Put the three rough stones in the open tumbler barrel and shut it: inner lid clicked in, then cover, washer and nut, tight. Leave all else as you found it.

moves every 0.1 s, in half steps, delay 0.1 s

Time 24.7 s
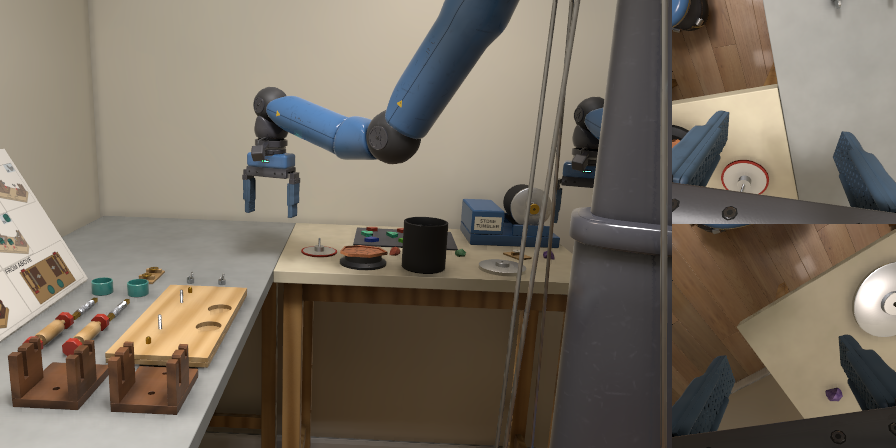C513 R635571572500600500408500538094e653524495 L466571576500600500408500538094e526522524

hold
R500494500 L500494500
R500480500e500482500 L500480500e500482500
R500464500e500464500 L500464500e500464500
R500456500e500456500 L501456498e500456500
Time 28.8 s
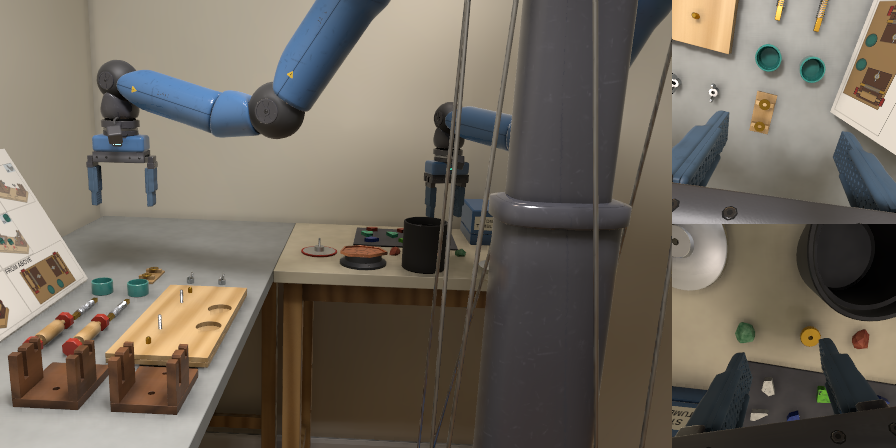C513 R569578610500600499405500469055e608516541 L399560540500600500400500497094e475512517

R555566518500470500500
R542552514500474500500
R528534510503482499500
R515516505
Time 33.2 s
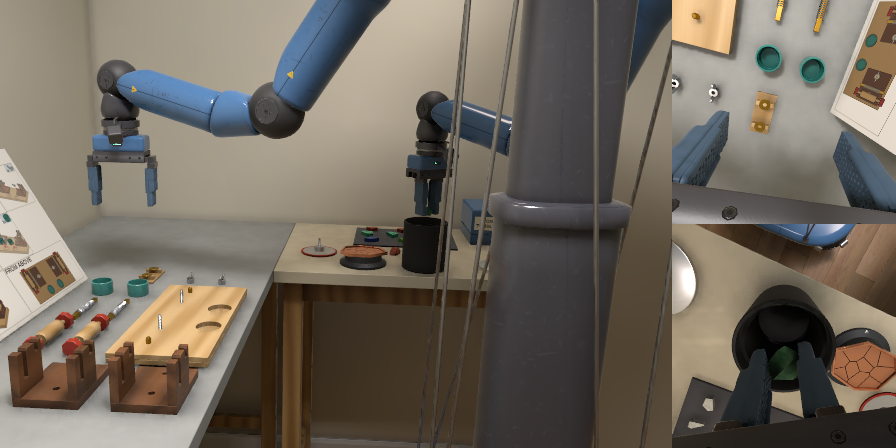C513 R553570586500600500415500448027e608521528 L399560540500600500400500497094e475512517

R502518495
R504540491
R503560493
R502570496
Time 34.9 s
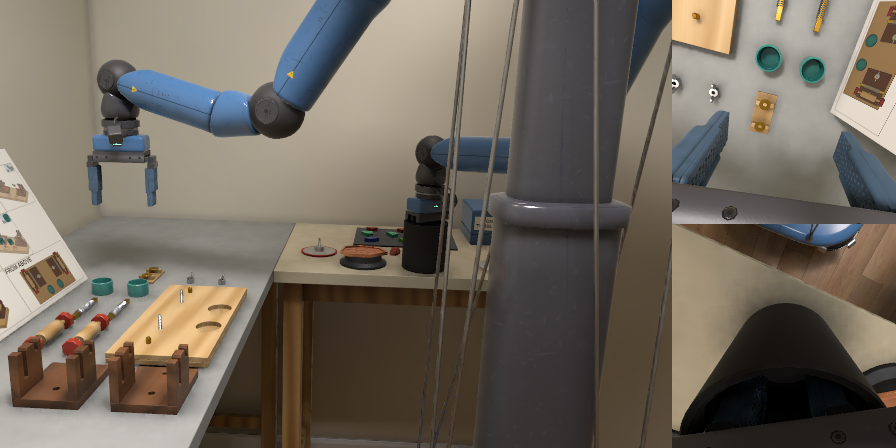C513 R554594585500600500415500448035e608521528 L399560540500600500400500497094e475512517

R500422500500498500500 L573512537
R504408500500496500500 L587514545500502500500
R521408507500492500500 L593518548
R544424515500490500520 L592518545500502500500
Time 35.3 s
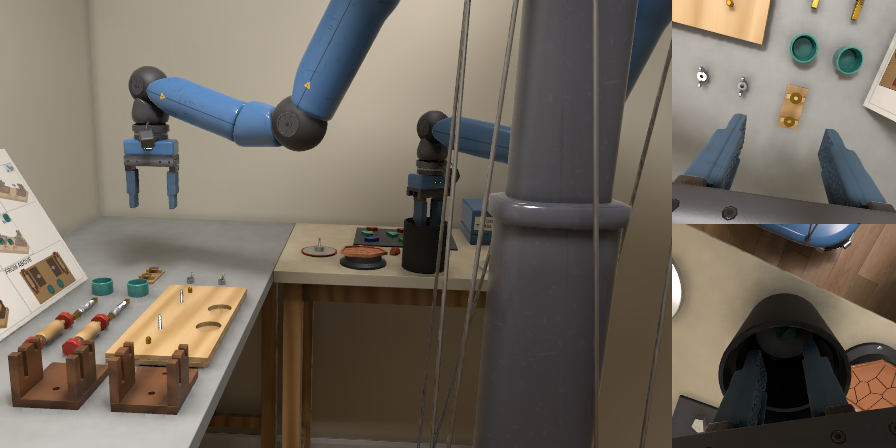C513 R554578585500600500416500446035e609521527 L414563548500600500400500499059e486518518

R568462524498488499500 L592518545
R586498532499488497500 L593518548501502498500
R593520533501488498500 L593516548501504498500
R593530533500488500500 L591516547
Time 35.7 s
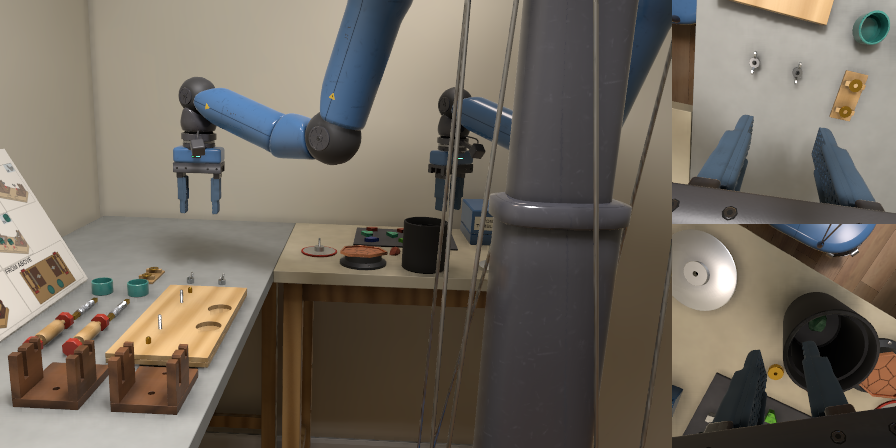C513 R568568590500600500421500439035e614522526 L434567558500600500400500500054e501523516

R593534533500490500500 L591518547500502500500
R591534532501490498500 L591518547
R590534534501488498500 L591518547501504498500
R590534534500488500500 L591518547
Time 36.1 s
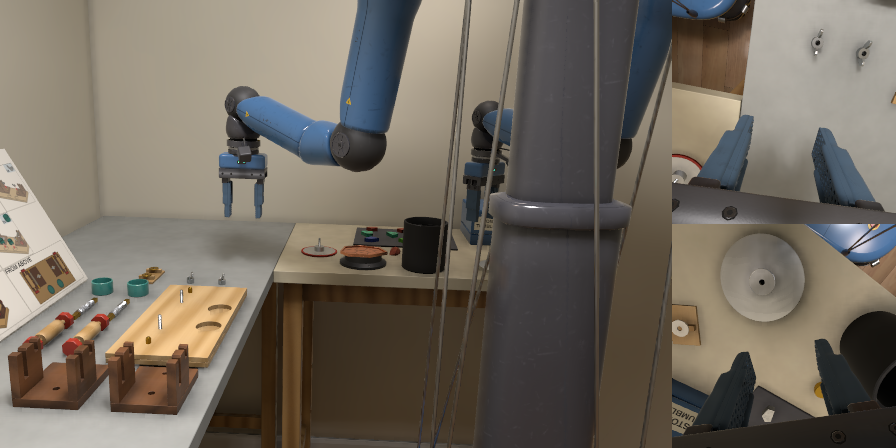C513 R589575597500600500426500433055e621524525 L455571569499600499400499502054e511525513

R591534532500488500500 L591518547
R591534532501488498500 L591518547501502498500
R591534532501490498500 L591516547503504499500
R588532533503490499500 L591516547
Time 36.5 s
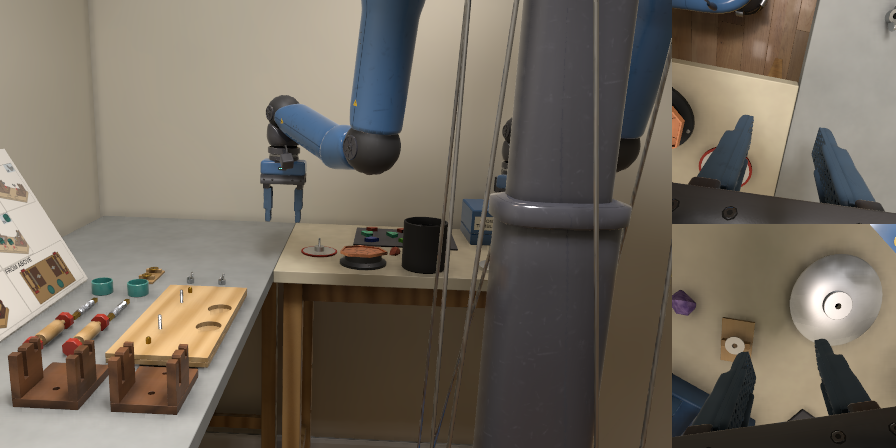C513 R609583604500600499433499426055e625524526 L475575579500600499400500504054e516526512

R586532532503488499500 L591518547501502498500
R583532530501490498500 L591518547
R566524525500492500500 L592518550500502500500
R545514518500494500500 L592518550500504500500
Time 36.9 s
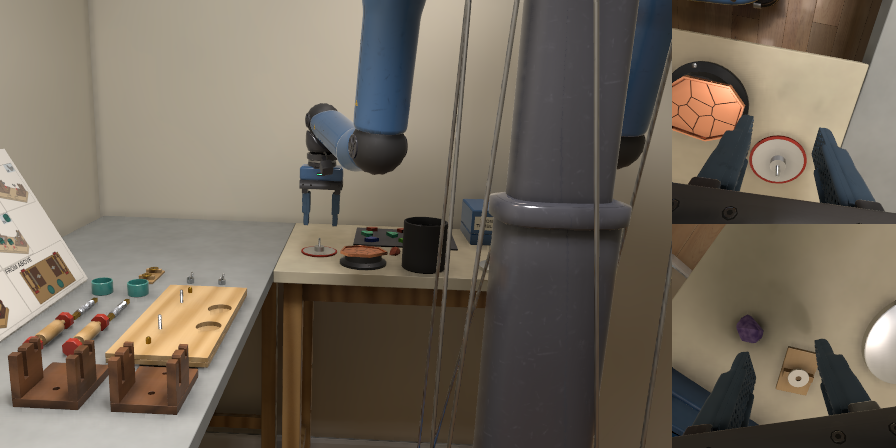C513 R629591611500600500439500421055e629522532 L496579589500600500400500506054e519526513

R523506508 L590516549
L590516549501502498500
L591516547501502498500
L591518547501502498500
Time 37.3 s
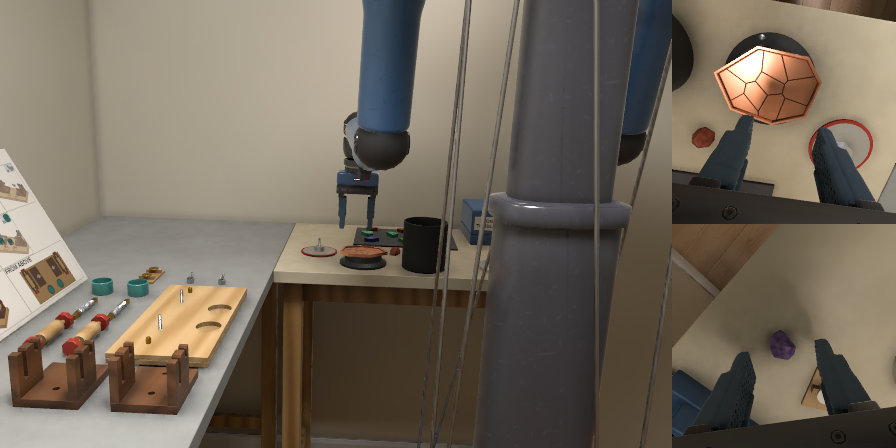C513 R635593614500600500441500419055e631521535 L516583600499600499400499508054e521524521

L588522548501502498500
L583526546501504498500
L558530532
R500500500 L529530517
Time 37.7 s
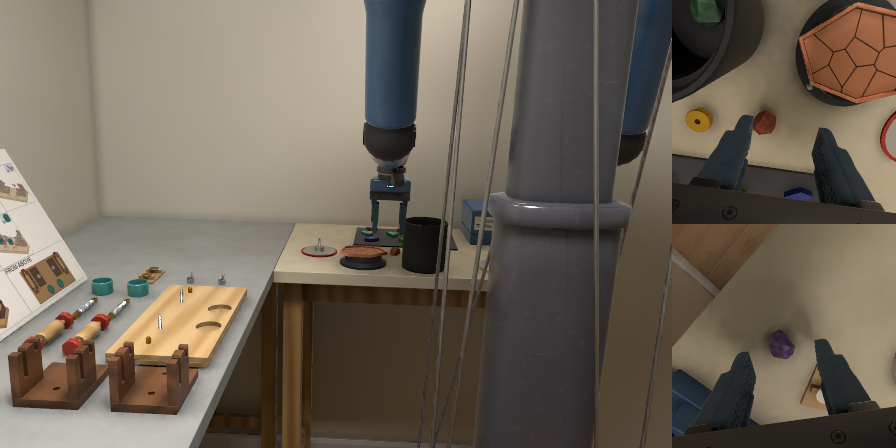C513 R635593614500600500441500419055e631521535 L536588610500600499401500510054e526521532

L510518507
hold
hold
hold
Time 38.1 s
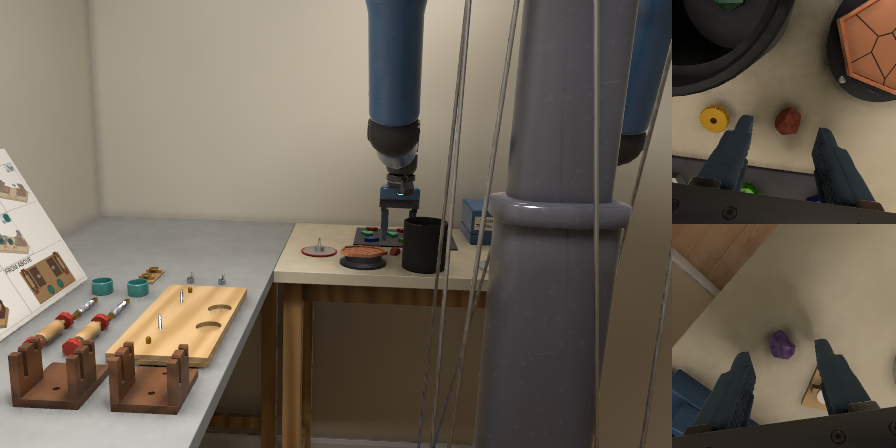C513 R635593614500600500441500419055e631521535 L540593612500600499401500511054e527520535

L500500500
hold
L500512500
L496532498
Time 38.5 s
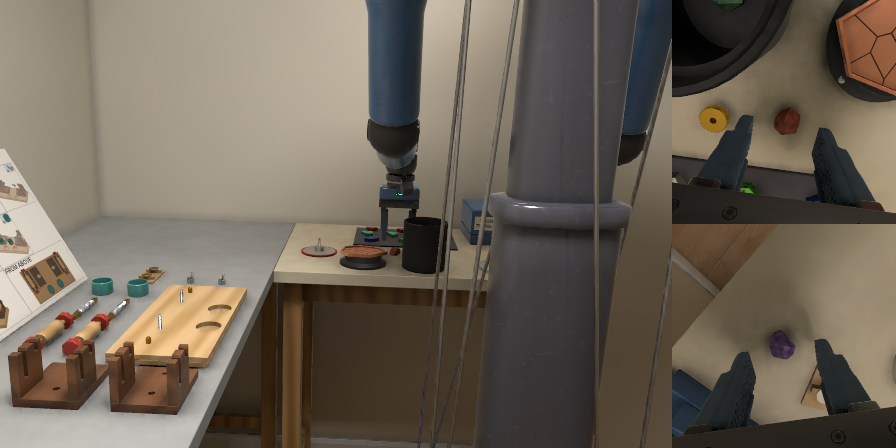C513 R635593614500600500441500419055e631521535 L540593612500600500401500511054e527520535

L494540499502500501500
L497534501
L500520500
L500508500
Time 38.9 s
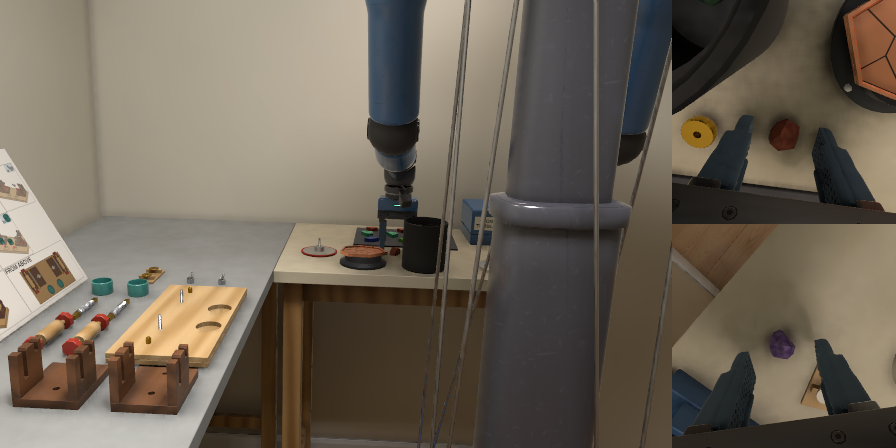C513 R635593614500600500441500419055e631521535 L539600612500600500401500510054e527520536

hold
hold
L500498500500500500460
L501500498500500500460
L500500500500500500460
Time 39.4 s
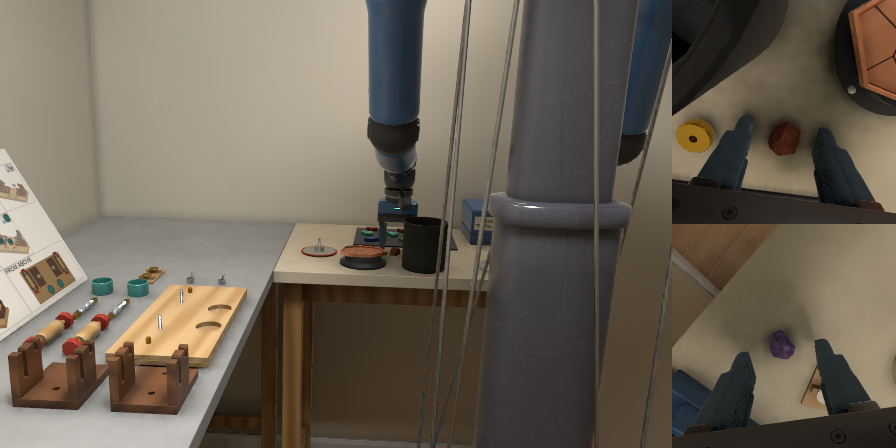C513 R635593614500600500441500419055e631521535 L539601612500600500401500511054e527520537

hold
L500498500500500500460
hold
hold
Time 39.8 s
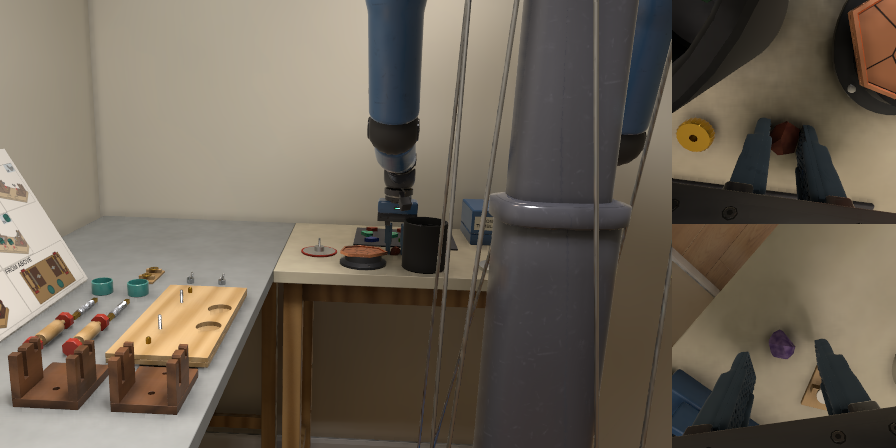C513 R635593614500600500441500419055e631521535 L539601612500600500401500510024e527519537

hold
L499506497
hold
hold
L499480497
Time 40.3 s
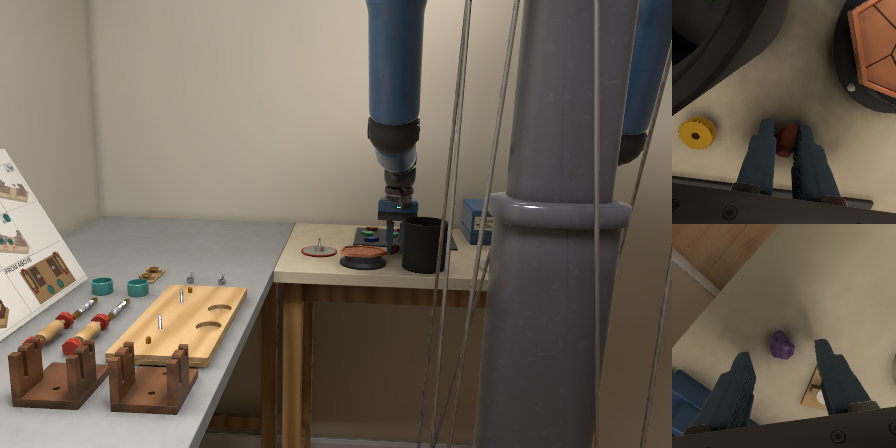C513 R635593613500600500441500419055e631521535 L540600612500600501401500511020e527520536

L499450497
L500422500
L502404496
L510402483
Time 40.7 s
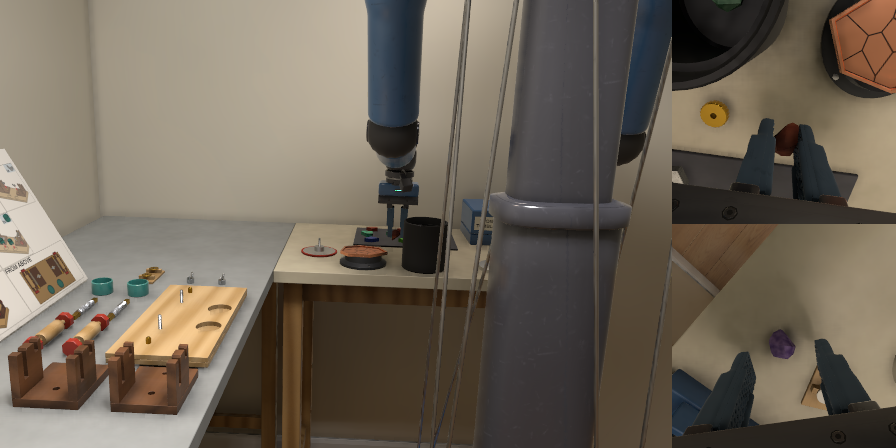C513 R635593614500600500441500419055e631521535 L539588612500600501401500511020e527521534

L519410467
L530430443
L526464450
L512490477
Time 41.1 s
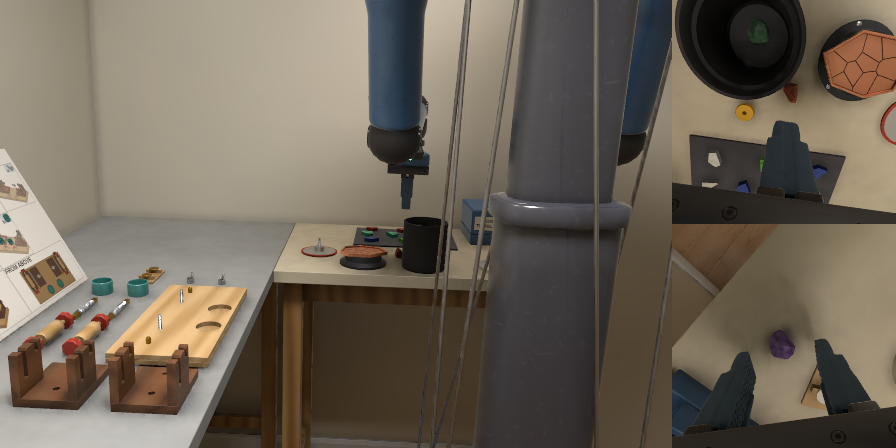C513 R635593614500600500441500419055e631521535 L544570603500600501401500511000e527523527

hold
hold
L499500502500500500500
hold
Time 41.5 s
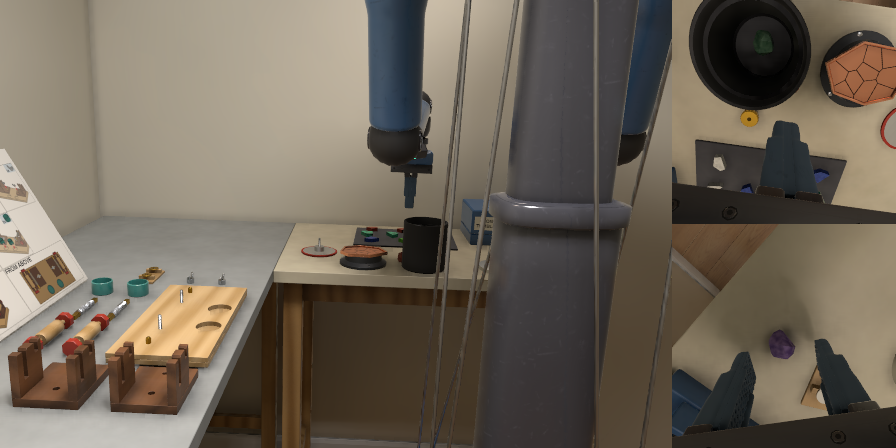C513 R635593614500600500441500419055e631521535 L545570602500600500401500511000e527523525

L501500498500500500540
L496500498498496499540
L490502502496488500540
L482506507493480501536
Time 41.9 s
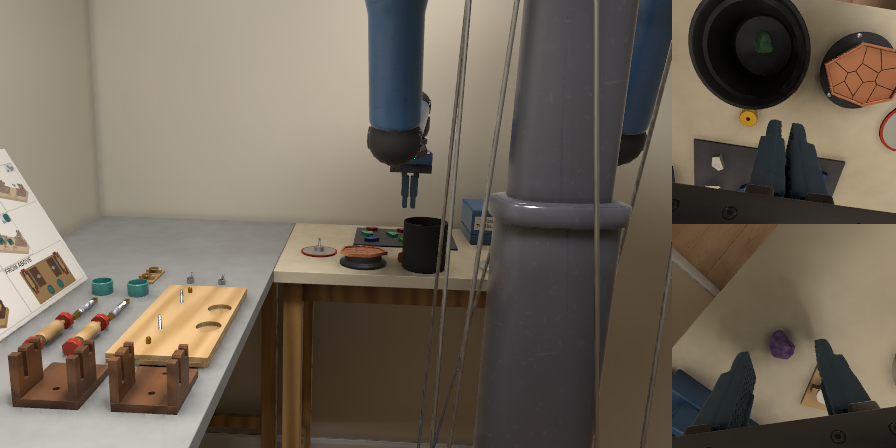C513 R635593613500600500441500419055e631521535 L544570602500600499400500508015e527523525

L479510508491472500500
L479516508489468500500
L482520505488470497500
L490524502490470498500
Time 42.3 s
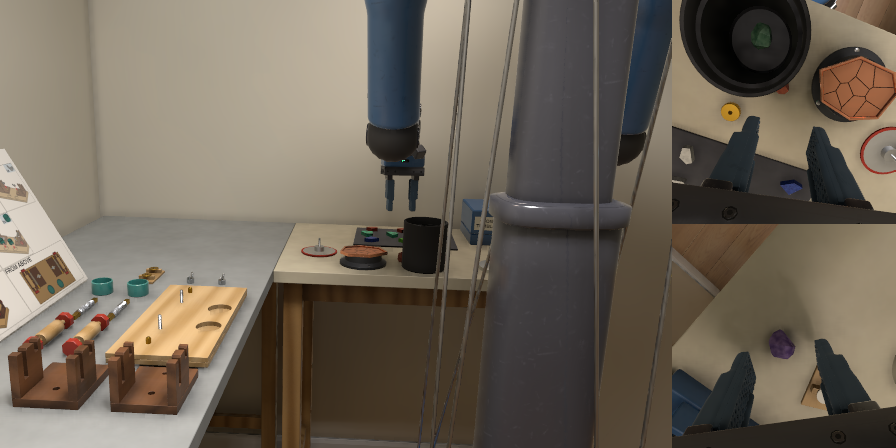C513 R635593614500600500441500419055e631521535 L540573604501600492401500487044e526522530

L497528501490468498500
L501530498488468497500
L501528498489470495500
L501528498491470496500
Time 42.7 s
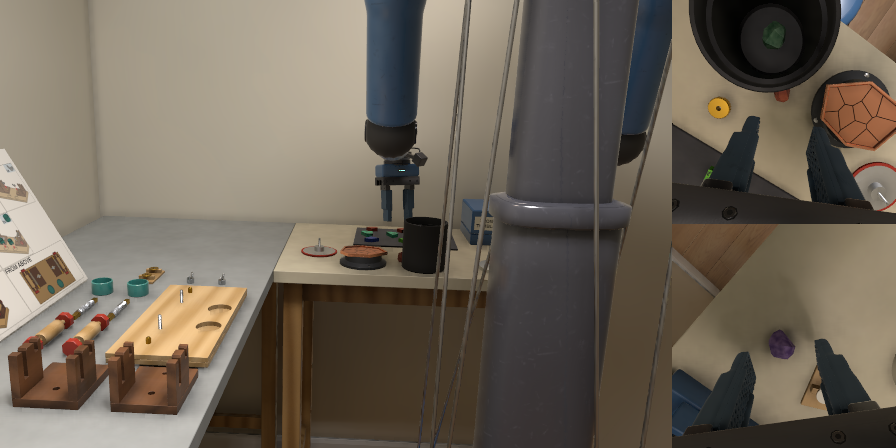C513 R635593614500600500441500419055e631521535 L539579604506598484407500463044e526521534

L503530497491468496500
L503528497492468494500
L503526499492470492500
L503522499494476495500
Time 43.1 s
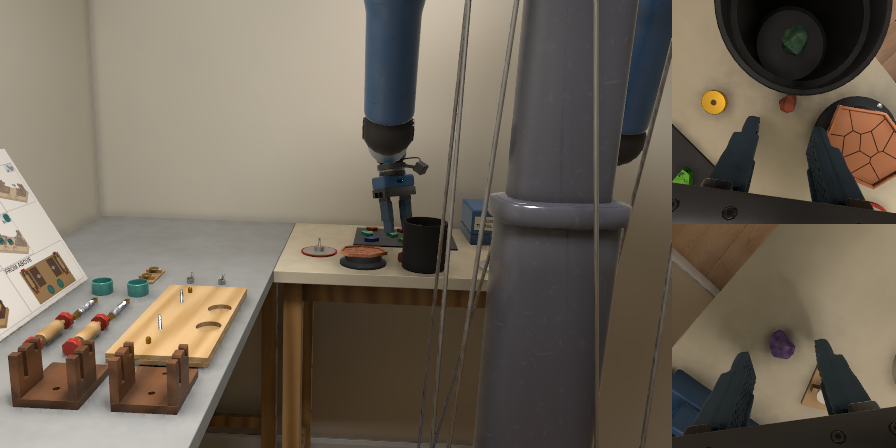C513 R635593614500600500441500419055e631521535 L540586604515597479419500442044e525520536

L503516499495482496500
L501510498497490497500
hold
hold
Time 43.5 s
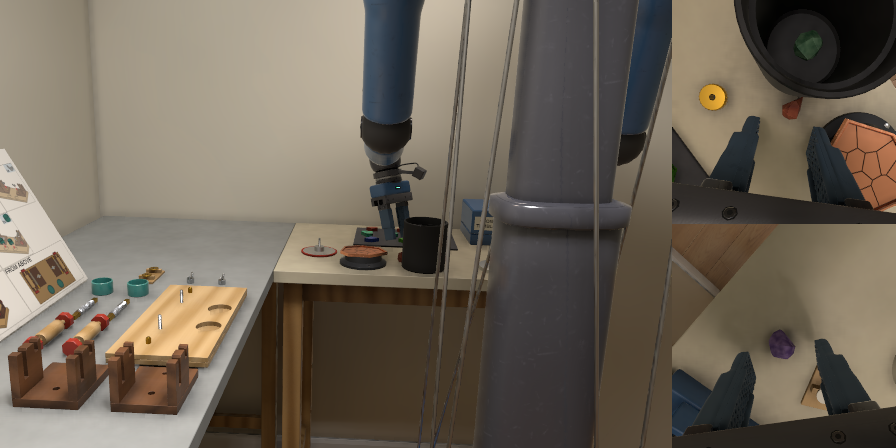C513 R635593614500600500441500419055e631521535 L540589603520595478426500433044e524519538

L501502498502500501500
L502516490503500503500
L506532481506500507500
L507540479508500508500
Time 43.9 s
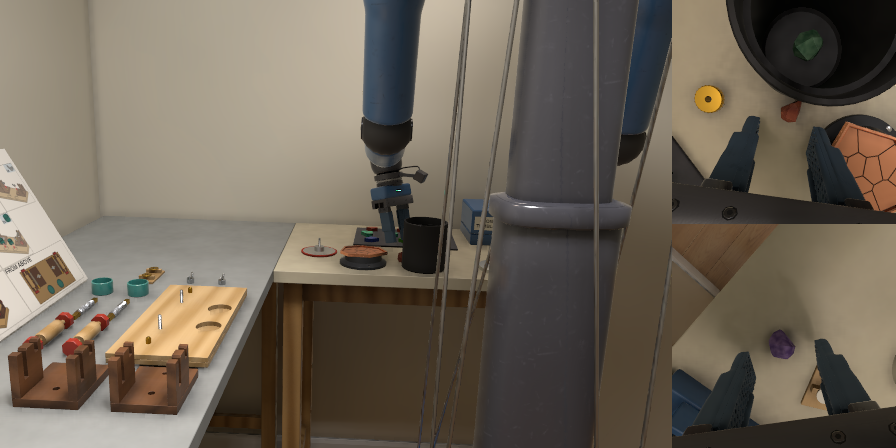C513 R635593614500600500441500419055e631521535 L540592602518596480426500433044e524520536

L508540482508500506500
L506534487506502505500
L502524495505502504500
L501512498
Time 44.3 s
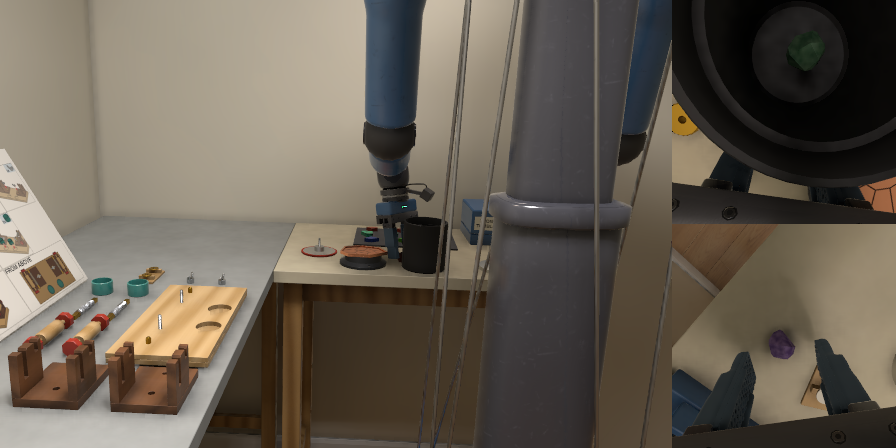C513 R635593613500600500441500419055e631521535 L542600599514598485426500433044e525522531

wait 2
L500498500500500500460
L500498500500500500460
L500500500500500500460
L500500500
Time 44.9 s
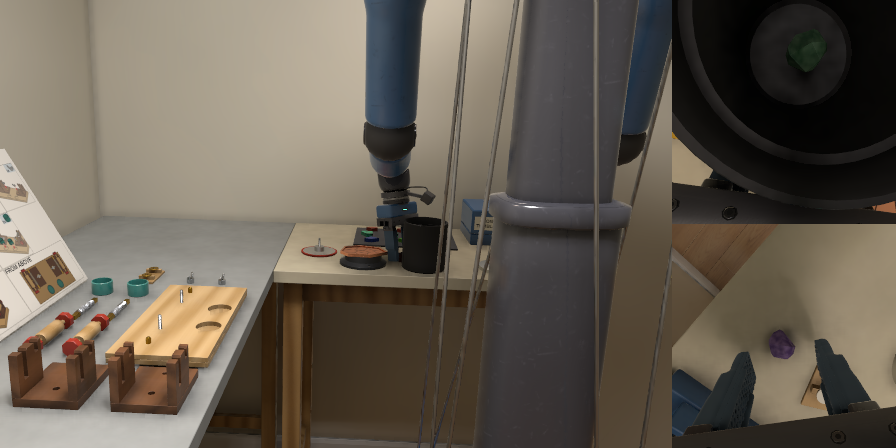C513 R635593614500600500441500419055e631521535 L542601599513598485425500433044e525522531

hold
L500498500500500500472
hold
hold
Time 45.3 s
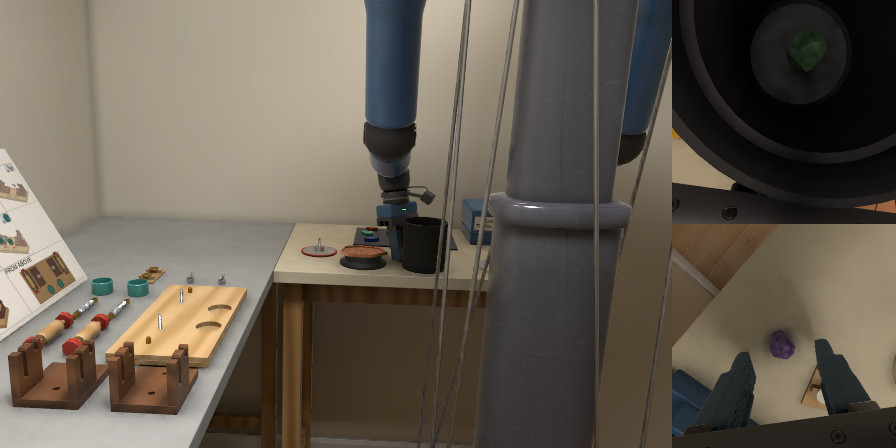C513 R635593614500600500441500419055e631521535 L542601599513598485425500433019e525522531

hold
hold
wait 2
L496478505
L491452509
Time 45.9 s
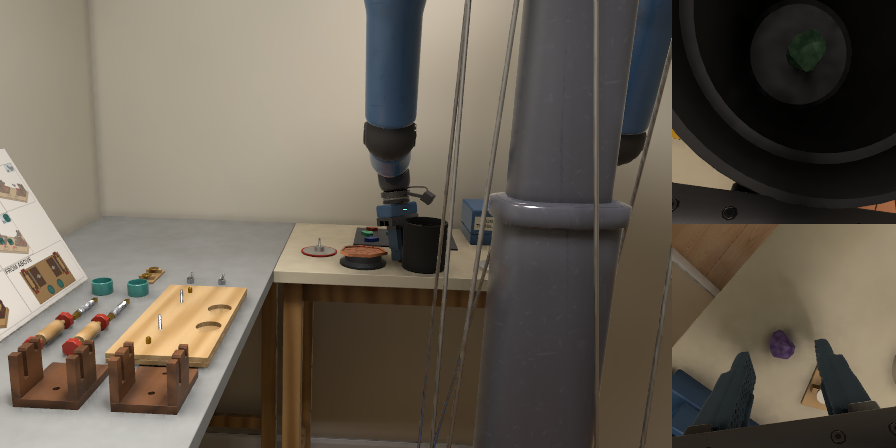C513 R635593614500600500441500419055e631521535 L542601599513598485425500433019e525522531

L488430512
L488414512
L492406508503500503500
L500410500508500508500
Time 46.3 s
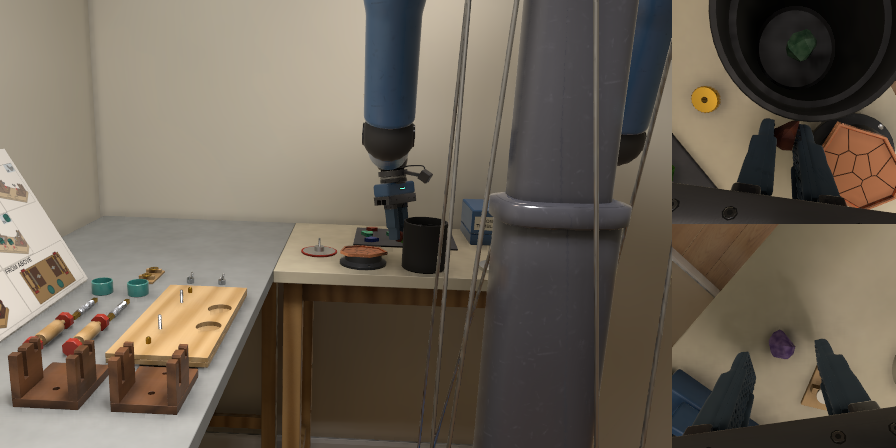C513 R635593614500600500441500419055e631521535 L540586601513598485426500433019e524522530

L517428481509500509500
L535450461511500509500
L550476446512500512500
L555496441510500511500
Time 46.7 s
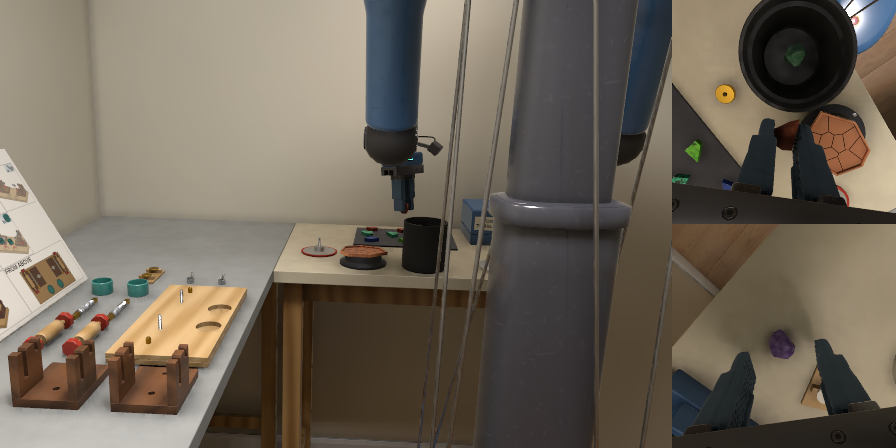C513 R635593614500600500441500419055e631521535 L543570597507600493426500433019e525524524

L543504451508500508500
L530504467505500504500
L515502485504500502500
hold
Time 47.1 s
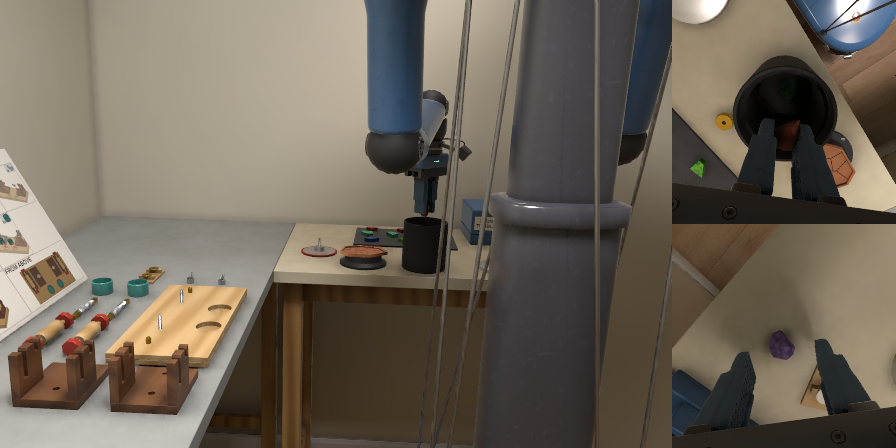C513 R635593613500600500441500419055e631521535 L553570587500600500426500433019e526525513

hold
L500500500
L500504500
L497518503
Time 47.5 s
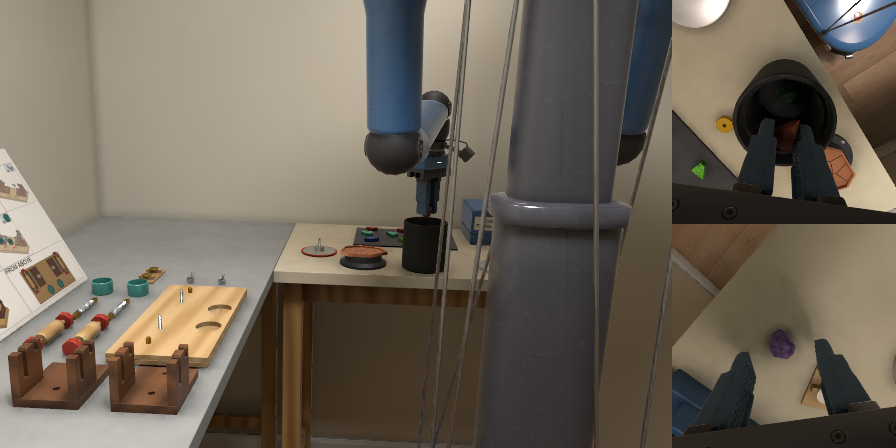C513 R635593614500600500441500419055e631521535 L553570587500600500426500433019e525526513

L493538506
L493558506
R500502500 L497568503
R502520501 L499566502
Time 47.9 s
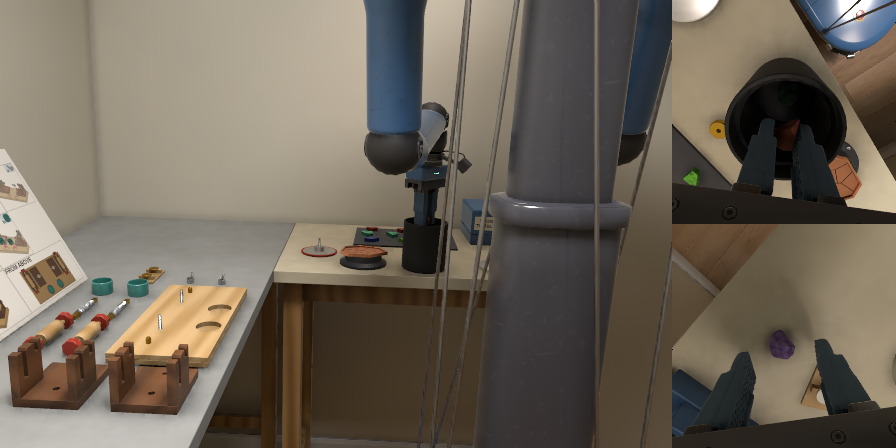C513 R635593614500600500441500419055e631521535 L552578588500600500426500433019e525526512

R504538502 L500558500
R504536502 L500544500
R504526502 L500530500
R502514501 L500516500
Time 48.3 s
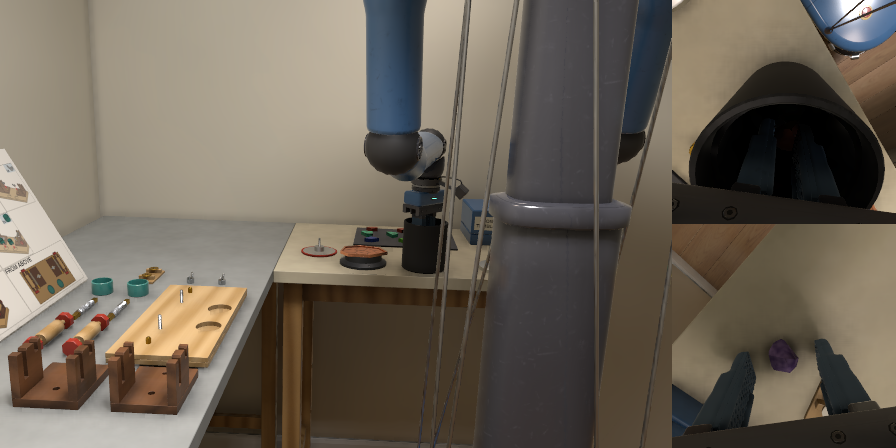C513 R635599614500600500441500419055e631521537 L552591588500600500426500433019e525526513

hold
hold
R498500499500500500460 L501498498500500500510
R498500499500500500460 L501498498500500500508
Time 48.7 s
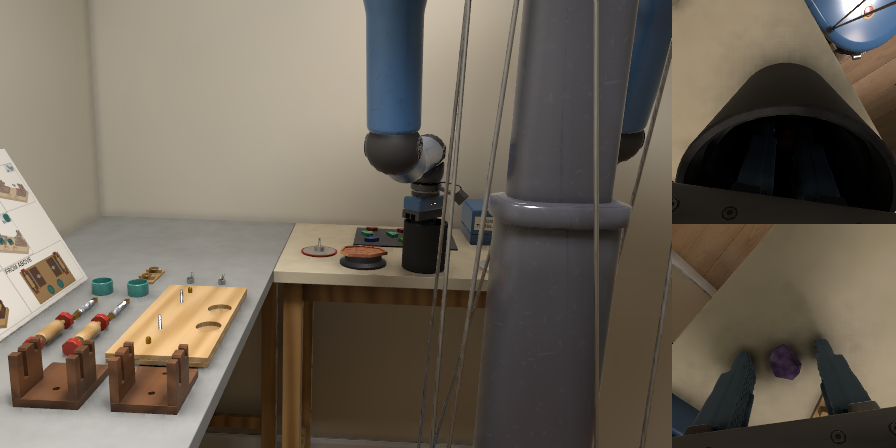C513 R635601614500600500441500419055e631520537 L552593588500600501426500433019e525526513

R500500500500500500460
R501500498500500500460
R500498500500500500465
R500498500
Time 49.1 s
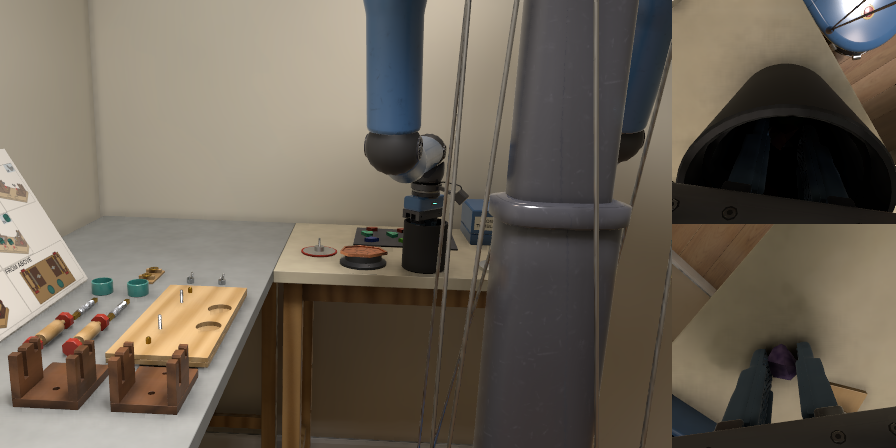C513 R635601614500600500441500419025e631521537 L552593588500600500426500433027e525526513

hold
hold
hold
hold
R491480496 L500476500
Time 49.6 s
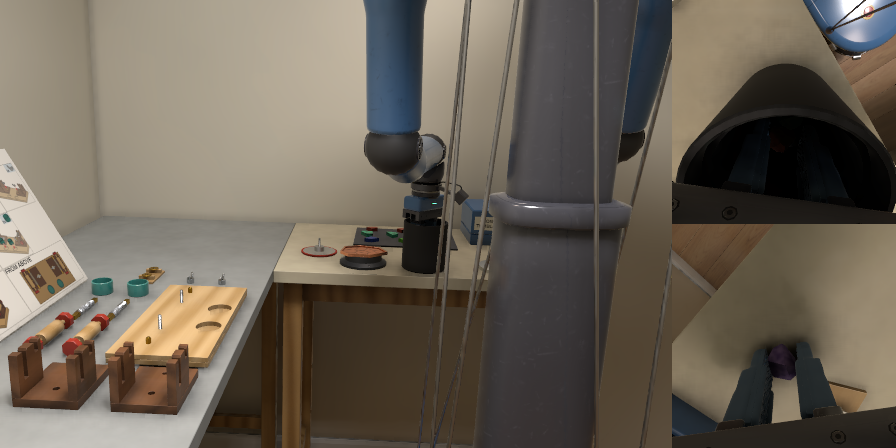C513 R635601614500600500441500419024e631520537 L552593588500600500426500433027e525526513

R477458492 L500448500
R455446484 L498424499500504500500
R435442478 L496408498500510500500
R426444474 L488404503498518499500
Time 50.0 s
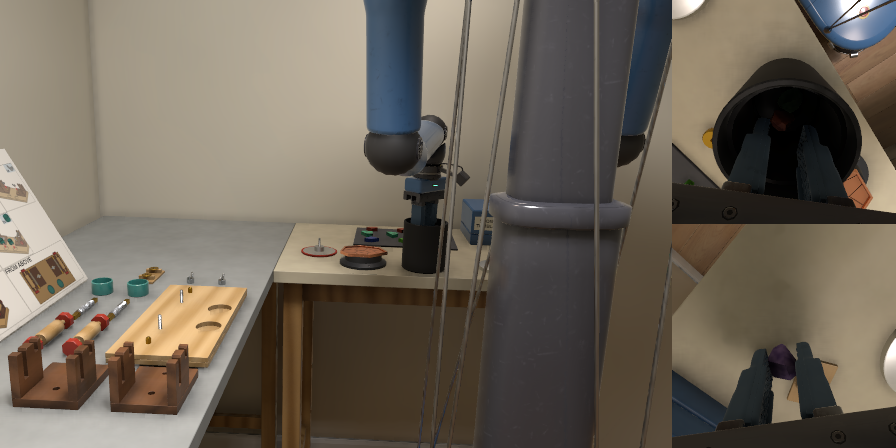C513 R628592612500600500441500419024e630522533 L552580588500600501424501435027e525526512

R422448474 L471412511497524501519
R419452475 L446436524499524502500
R418454472 L424462532500526500500
R416458472 L414486536500526500500
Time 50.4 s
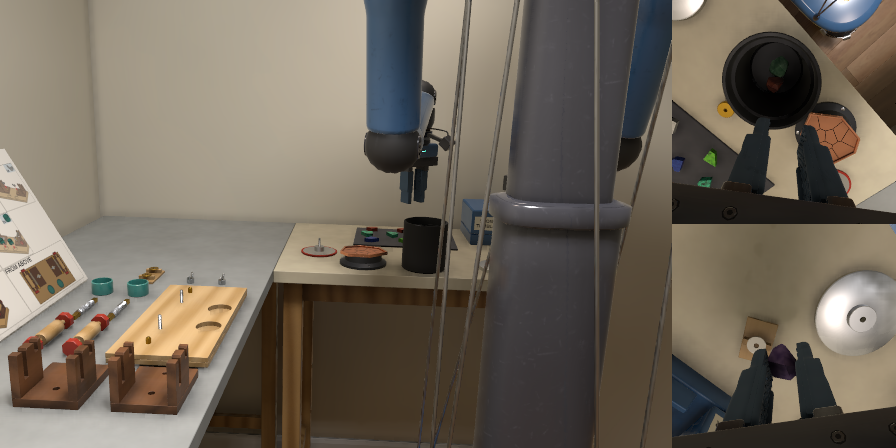C513 R611580606500600500441500419024e626523527 L543564591500600500414500449027e525525515

R414462473 L409504538499526502500
R413470470 L409522536499526502500
R413474470 L414532536500526500500
R410480471 L419542534500526500500
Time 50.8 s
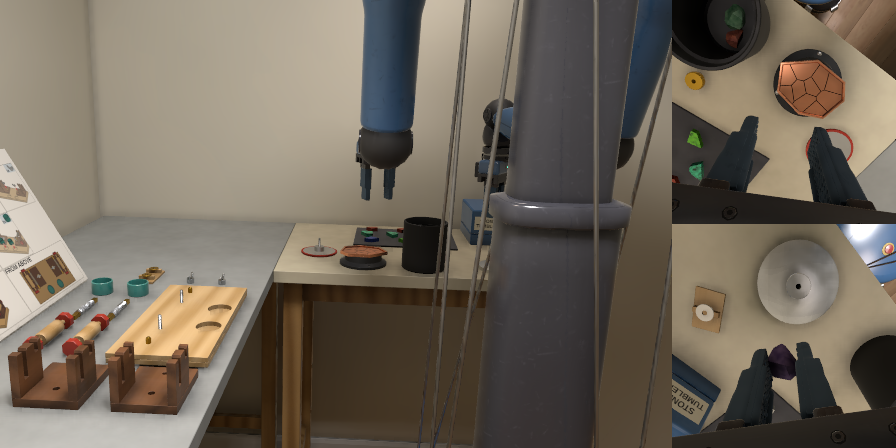C513 R591573599500600500441500419024e622524526 L523566600500600500405500468046e522524521

R410486471 L423552531501526503500
R408494470 L425560530501526503500
R408498470 L430562530502526501500
R411500469 L433564527502524501500
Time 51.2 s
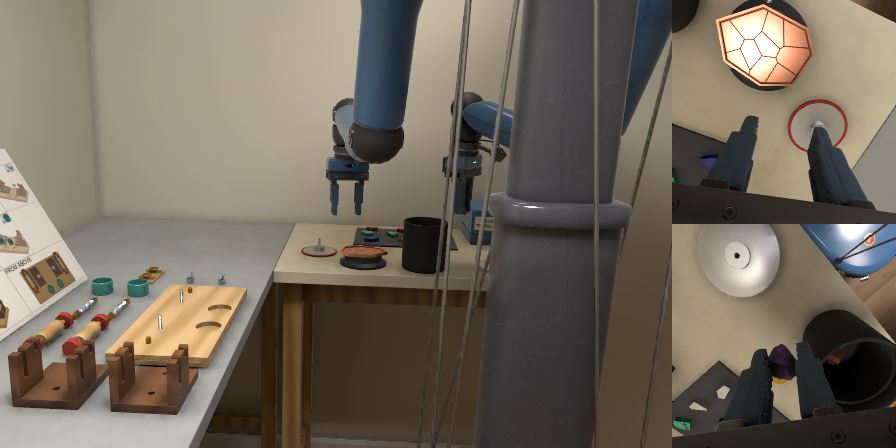C513 R571570593500600500441500419024e616523527 L506578607500600500401500488046e518523527

R416500472 L436562526502524501500
R435498478 L451546522502518501500
R456500485 L468530514499512502500
R479500493 L484516506499506502500
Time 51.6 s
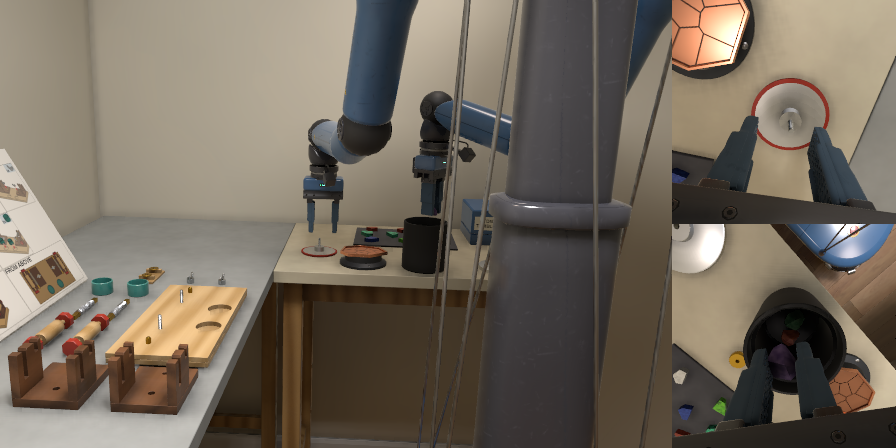C513 R554570587500600500441500419024e609521528 L493589612501600500400501503046e514520534

L497504501502502501500
L503500499
hold
R501502498
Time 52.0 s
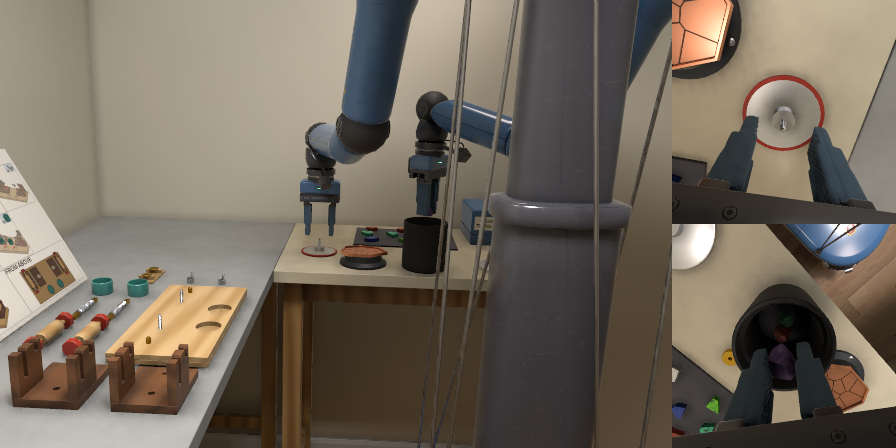C513 R553570587500600500441500419024e607520529 L492590612500600500400500505046e513519536

R503518497
R506538496
R506556496
R505566498 L500504500
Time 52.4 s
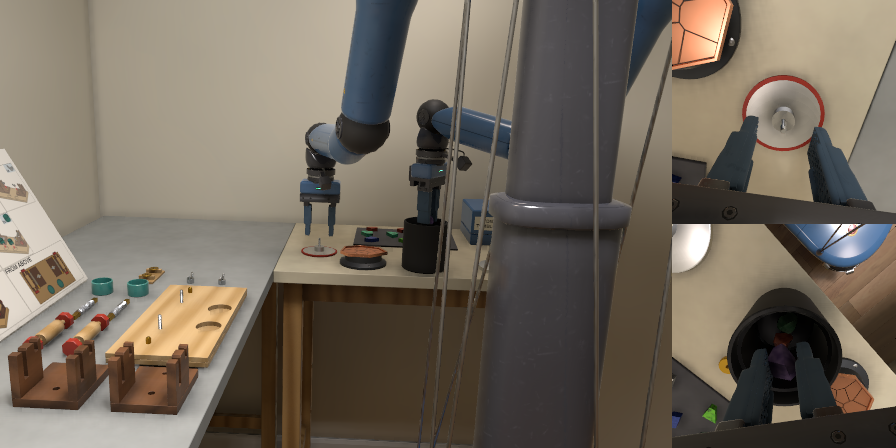C513 R554576586500600500441500419024e608521528 L492591612500600500400500505046e513519536

R503566499 L502524501
R501556498 L502542501
R498542499 L500544500
R500530500 L500532500
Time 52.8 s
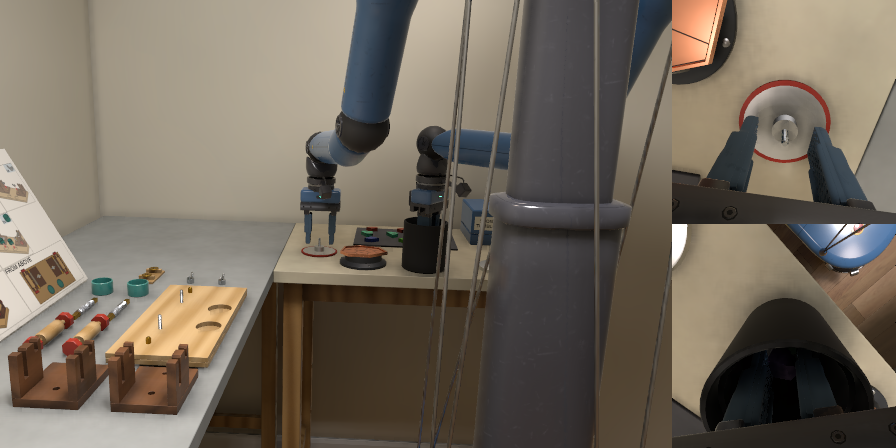C513 R554590586500600500441500419024e609521528 L493597612500600500400500505046e513519537

R500514500 L500516500
hold
hold
R501500498500500500510 L501500498500500500460
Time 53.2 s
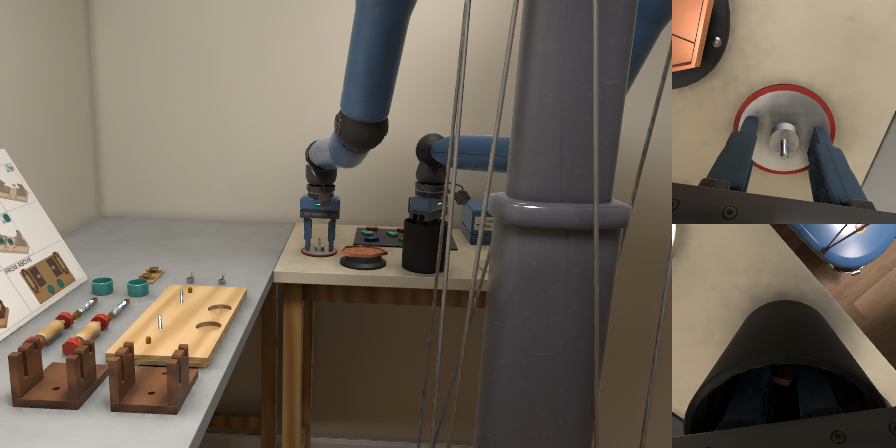C513 R554593586500600500441500419024e608521528 L493600613500600500400500505046e512518538

R500500500500500500508 L500500500500500500460
L500500500500500500460
hold
L500498500500500500460
